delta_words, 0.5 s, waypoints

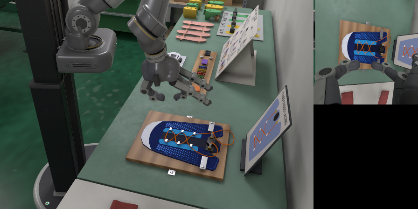R 54 554 835, 26 94 20, 95 -21 -22, 28, tips 0 -27 158, 30 125 157, 0 25 160, -30 124 157. Base. Camera 1566, 1 57 82, 100 -2 0

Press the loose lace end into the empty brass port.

done
